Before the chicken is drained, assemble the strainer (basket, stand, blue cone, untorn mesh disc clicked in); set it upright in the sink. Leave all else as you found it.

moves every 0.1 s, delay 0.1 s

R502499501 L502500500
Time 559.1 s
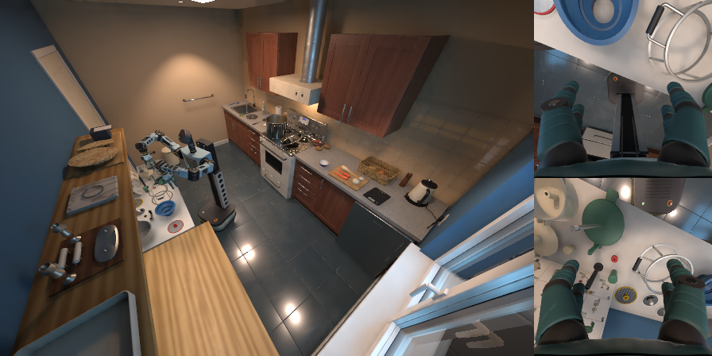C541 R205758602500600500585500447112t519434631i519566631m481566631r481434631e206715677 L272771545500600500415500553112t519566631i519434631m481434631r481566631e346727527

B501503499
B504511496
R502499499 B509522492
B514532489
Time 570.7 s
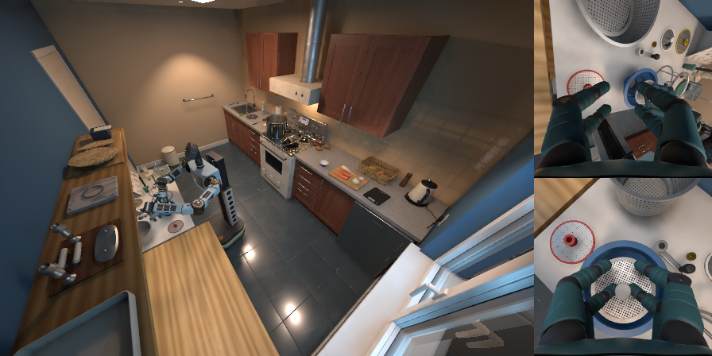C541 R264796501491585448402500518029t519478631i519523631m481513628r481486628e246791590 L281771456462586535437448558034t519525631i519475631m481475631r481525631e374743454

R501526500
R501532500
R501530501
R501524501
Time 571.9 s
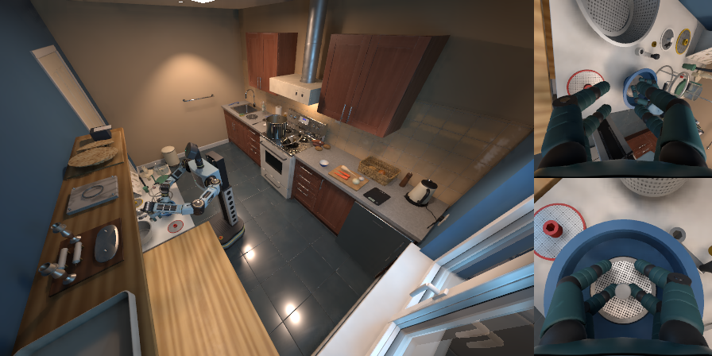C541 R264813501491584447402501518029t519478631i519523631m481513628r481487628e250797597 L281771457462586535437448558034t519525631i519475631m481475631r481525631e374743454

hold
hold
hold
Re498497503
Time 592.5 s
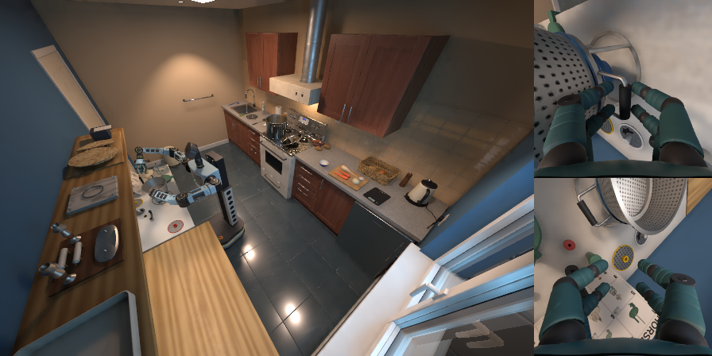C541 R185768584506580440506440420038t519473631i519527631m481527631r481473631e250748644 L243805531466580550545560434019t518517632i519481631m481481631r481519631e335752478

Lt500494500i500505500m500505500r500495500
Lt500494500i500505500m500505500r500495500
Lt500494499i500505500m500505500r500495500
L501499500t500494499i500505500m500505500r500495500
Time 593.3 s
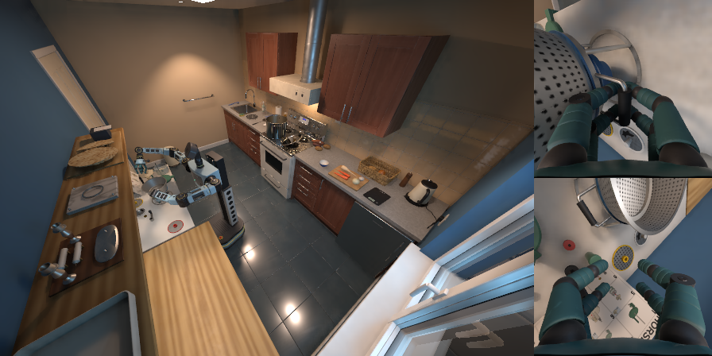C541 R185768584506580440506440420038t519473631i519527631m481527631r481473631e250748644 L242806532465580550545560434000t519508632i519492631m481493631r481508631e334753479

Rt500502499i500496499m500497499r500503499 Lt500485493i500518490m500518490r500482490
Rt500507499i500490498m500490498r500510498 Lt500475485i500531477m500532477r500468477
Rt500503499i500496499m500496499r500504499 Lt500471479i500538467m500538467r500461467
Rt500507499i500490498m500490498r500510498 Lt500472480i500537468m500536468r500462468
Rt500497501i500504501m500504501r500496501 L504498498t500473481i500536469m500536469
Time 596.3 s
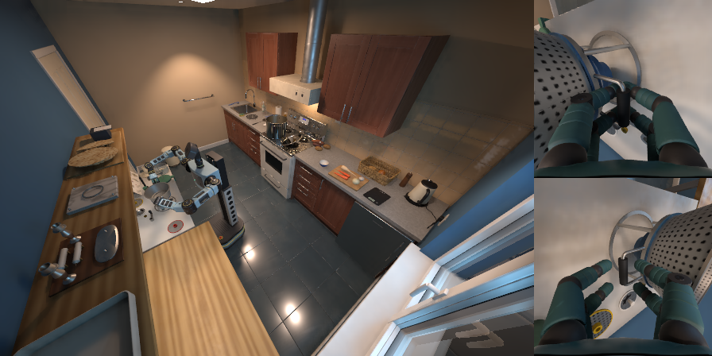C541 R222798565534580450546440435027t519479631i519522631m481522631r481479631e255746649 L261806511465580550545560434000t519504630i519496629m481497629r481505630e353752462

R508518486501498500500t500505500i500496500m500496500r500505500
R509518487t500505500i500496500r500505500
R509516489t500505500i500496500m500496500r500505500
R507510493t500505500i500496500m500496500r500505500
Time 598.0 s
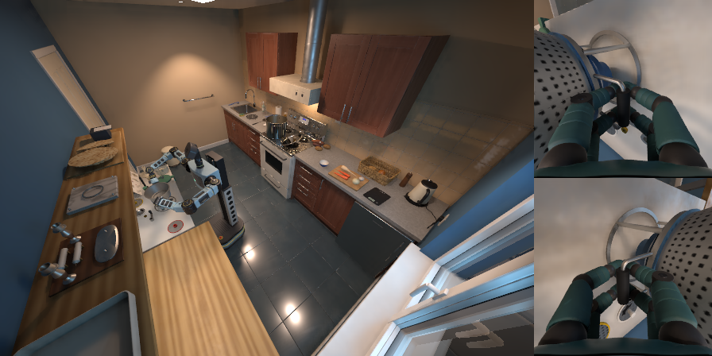C541 R225807559535580452547440435000t519495630i519504631m481505630r481496630e252748646 L260806511465580550545560434000t519504630i519496629m481497629r481505630e353752462

R501479501505500505500t500526482i500462466m500464469 L503481499493499496500
R501468501506500505500 L503469499493499495500
R501456502505500505500 L503458500494499496500
R501447502 L503449500
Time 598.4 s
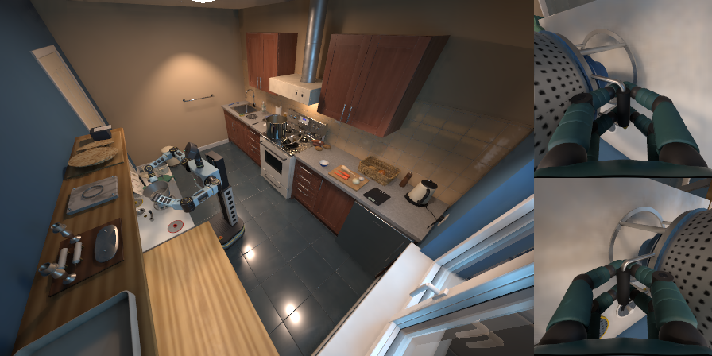C541 R225800559532584456549446432000t519496629i519504630m481505630r481496630e252748646 L261800510469584544548554431000t519504630i519495629m481497629r481505630e351747463

R503442498 L505444497
R505441491 L507442492
R509449479501498500500 L513449482500498499500
R514463465500496500500 L519461470500497500500
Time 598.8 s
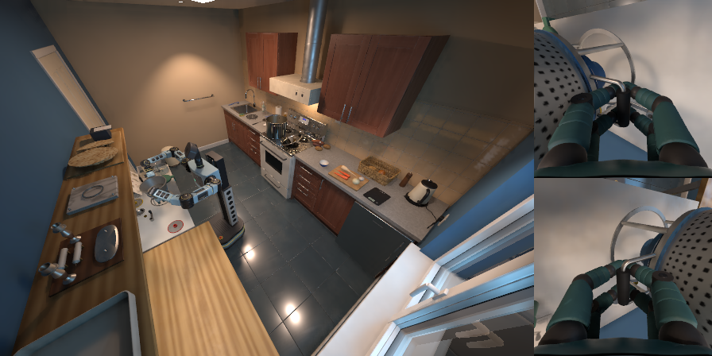C541 R226783558530586458551448431000t519496629i519504630m481505630r481496630e251747645 L261783509470586541550551430000t519504630i519495629m481497629r481505630e352739464

R518478453500495500500t500524484i500464470m500466472r500536470 L525476461500495500500
R521488446500495500500i500463469m500465471r500537469 L529487454500495500500
R522492444500495500500t500525482i500462466m500464469r500538466e473509454 L531493451500495500500
R523495444499495500500e476507451 L532496451500495500500
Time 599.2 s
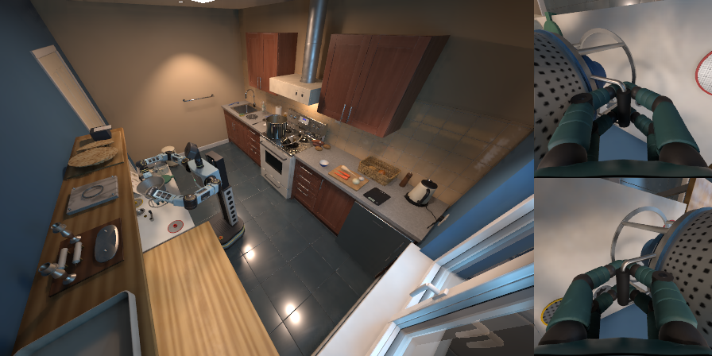C541 R231776543532586460554449433000t519496629i519504630m481505630r481496630e243751634 L269776496467586540553551433000t519504630i519495629m481497629r481505630e360735460

R523496444499495500500e479505448 L532498451500495499500
R523497444499495500500 L532499451500494499500e534502490
R522498443499494501500 L532498450500494499500
R523498443499494501500 L532498450500494500500
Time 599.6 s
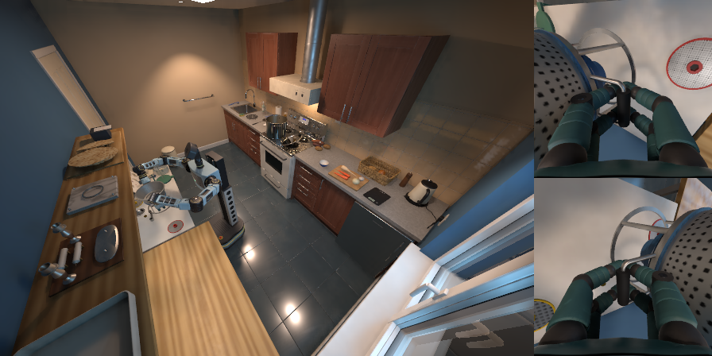C541 R238775525535586462558448437000t519496629i519504630m481505630r481496630e236753618 L278776480465586538558551436000t519504630i519495629m481497629r481505630e373737455

R523498443499495501500 L532498450500495500500
R523498444499495501500 L532499450500495500500
R520498449499496501500 L529498455500495500500
R517498458499496501500t500525483 L525498463499496499500
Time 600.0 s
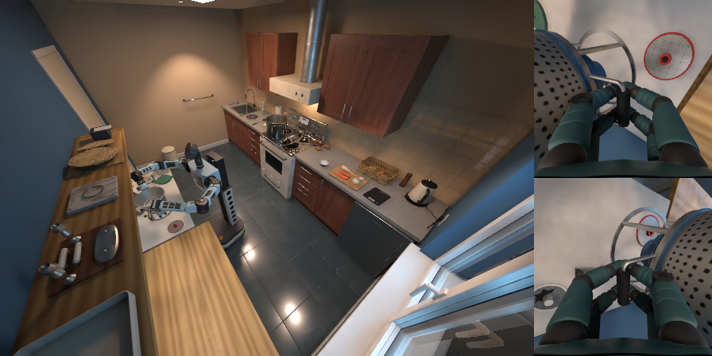C541 R245775506537586465562449441000t519496629i519504631m481505630r481496630e233754600 L288776464463585536561552440000t519504630i519495629m481497629r481505630e383738453

R512498471 L518498474499497499500
L511498486
R502497496499500500500
R500497501
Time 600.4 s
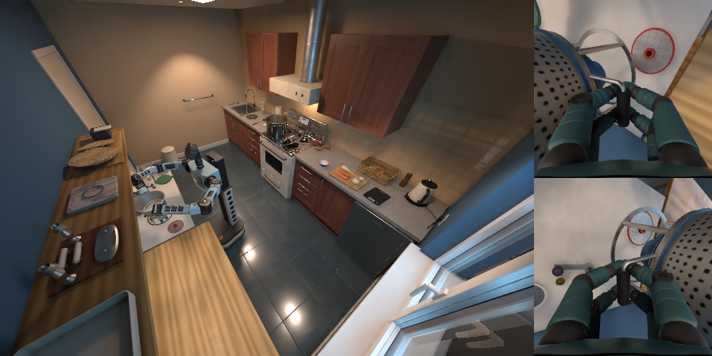C541 R249776496538586466564449443000t519496629i519504631m481505630r481496630e234754588 L293776455462586535563551442000t519504630i519495629m481497629r481505630e389739452

hold
hold
hold
B495499498
B485498495
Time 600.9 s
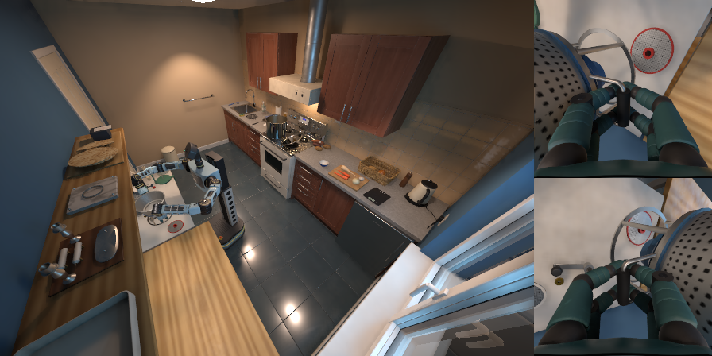C541 R249775496538586465564448443000t519496629i519504631m481505630r481496630e234754587 L293776455462586534563551442000t519504630i519495629m481497629r481505630e389739452

B475498492
B465497489
B456495486
B448494484
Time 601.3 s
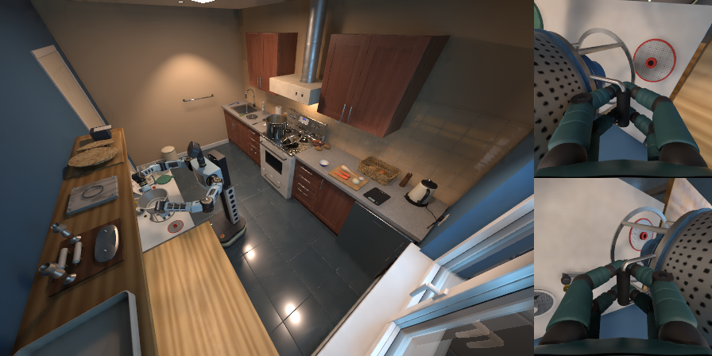C541 R253776506538586465562448441000t519496629i519504631m481505630r481496630e240754599 L296776464463586535562551440000t519504630i519495629m481497629r481505630e393739460

B442494482
L501498501 B438494480
B435494479
B434494479
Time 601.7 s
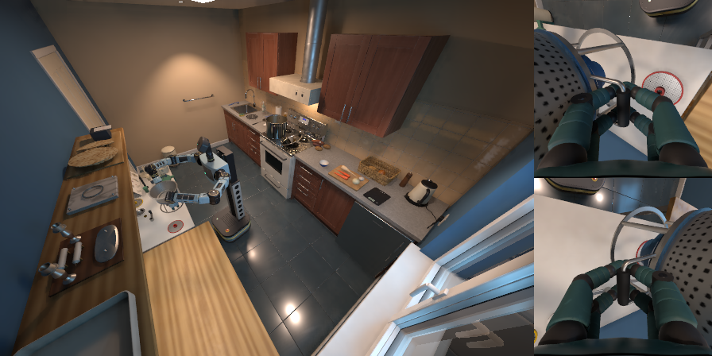C541 R264775532536586462559448438000t519496629i519504631m481505630r481496630e257754625 L305776488465586537559551437000t519504630i519495629m481497629r481505630e401739478

B434494479
B436494479
B439494481
B445495483
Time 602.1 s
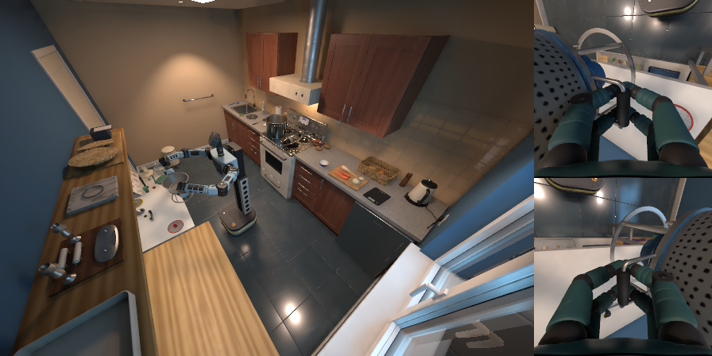C541 R279775562533586460555448434000t519496629i519504631m481505630r481496630e278754654 L318776515468586539554551433000t519504630i519495629m481497629r481505630e412739498

B452495484
B460496487
B469497490
B479498493
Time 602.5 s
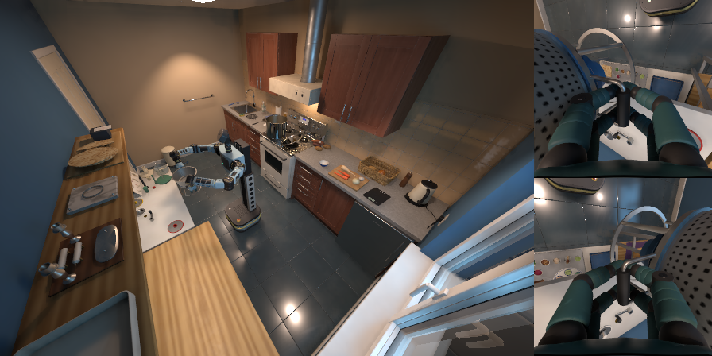C541 R292775583531586458552448432000t519496629i519504631m481505630r481496630e295754675 L328775535469586541551551431000t519504630i519495629m481497629r481505630e421739513

B489499497
B497498498
B502493494
B504487487
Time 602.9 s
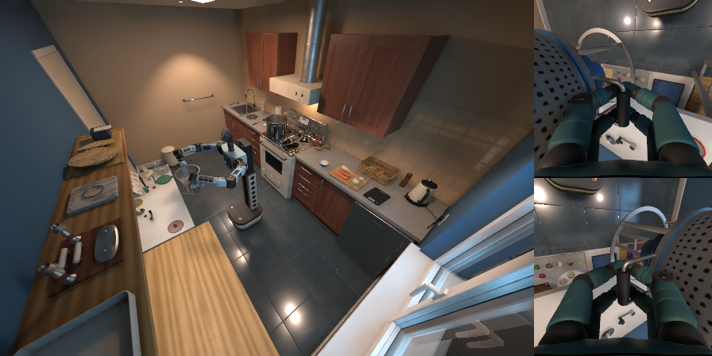C541 R296775588530586458551448431000t519496629i519504631m481505630r481496630e300754681 L331776540470586541550551430000t519504630i519495629m481497629r481505630e423739518

R499498506 B506481481
B507475474
B508469468
B510463463
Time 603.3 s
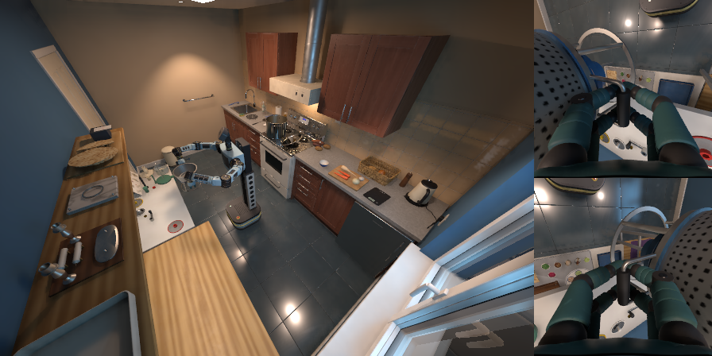C541 R286775600528586457547449428000t519496629i519504631m481505630r481496630e295754692 L319776549472586543546551428000t519504630i519495629m481497629r481505630e410739522

B511457458
B512453453
B513448448
B514444443
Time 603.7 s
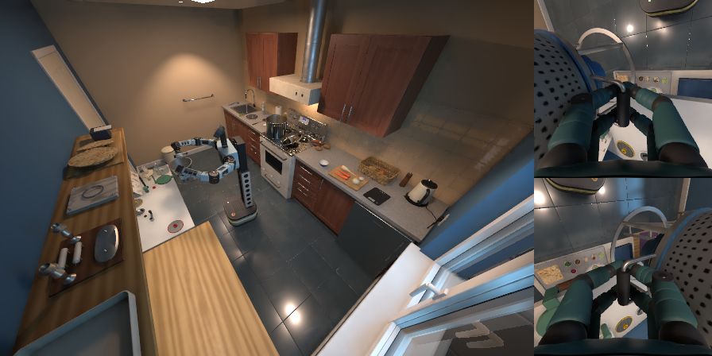C541 R268776629522586454537449423000t519496629i519504631m481505630r481496630e289754720 L294776574478586546537551422000t519504630i519495629m481497629r481505630e381739536

B514440440
B514437437
B515434435
B516433432
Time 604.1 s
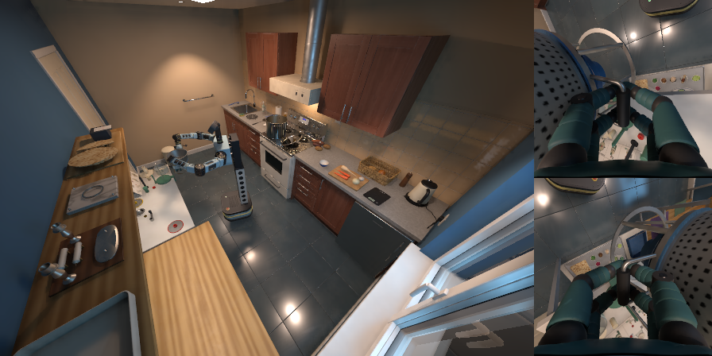C541 R248776674514586450523448417000t519496629i519504631m481505630r481496630e285754760 L264776616487586549522551417000t519504630i519495629m481497629r481505630e343739562

B516431431
B516430430
B516430430
B516430430
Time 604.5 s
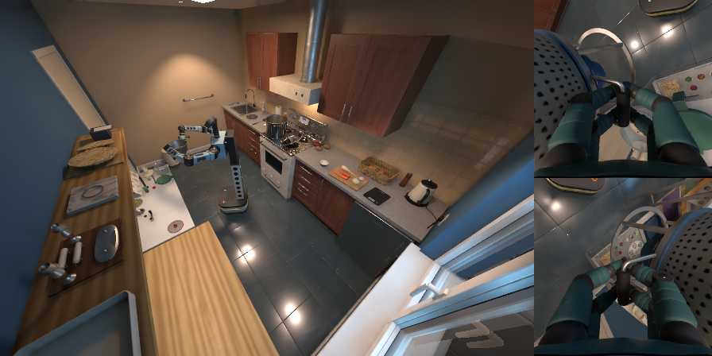C541 R236776730503586448505448414000t519496629i519504631m481505630r481496630e290754806 L239776670498586551504551414000t519504630i519495629m481497629r481505630e306739601

B515431431
B515433433
B515435435
B515438438
